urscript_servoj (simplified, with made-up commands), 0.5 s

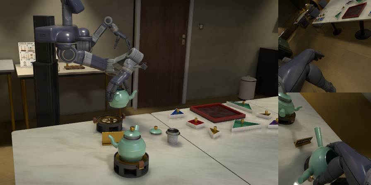R joints -26 72 67 88 -107 -101 70, 404 -397 182, 0 0 -100, -72 -70 0, 96, tips 15 -13 122, 21 108 123, 4 108 126, -13 106 122, -28 101 104. L joints 97 79 -38 98 87 -105 -5, 334 489 334, 0 0 -100, -100 0 0, 96, tips 15 12 123, 21 -106 124, 4 -106 125, -13 -107 122, -28 -104 102. Torso joints 505. Base. Camera 533 -1777 606, -2 96 -27, 100 3 3
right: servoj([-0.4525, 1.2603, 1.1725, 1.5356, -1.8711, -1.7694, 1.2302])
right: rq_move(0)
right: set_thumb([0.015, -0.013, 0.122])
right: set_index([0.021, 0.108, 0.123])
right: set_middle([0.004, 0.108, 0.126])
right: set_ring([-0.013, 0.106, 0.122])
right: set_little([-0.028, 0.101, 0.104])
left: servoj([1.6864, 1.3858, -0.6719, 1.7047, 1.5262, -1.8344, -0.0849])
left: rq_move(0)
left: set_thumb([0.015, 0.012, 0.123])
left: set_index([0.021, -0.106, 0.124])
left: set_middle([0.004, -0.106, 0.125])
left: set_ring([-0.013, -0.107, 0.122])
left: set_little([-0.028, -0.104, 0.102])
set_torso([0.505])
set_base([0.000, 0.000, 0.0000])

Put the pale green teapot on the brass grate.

right: servoj([-0.5728, 1.1867, 1.1851, 1.7485, -1.7721, -1.6279, 0.9340])
right: rq_move(15)
right: set_thumb([0.011, 0.012, 0.125])
right: set_index([0.019, 0.087, 0.128])
right: set_middle([0.006, 0.091, 0.127])
right: set_ring([-0.011, 0.096, 0.124])
left: servoj([1.6870, 1.3853, -0.6719, 1.7046, 1.5261, -1.8344, -0.0858])
set_base([0.000, 0.000, 0.0001])
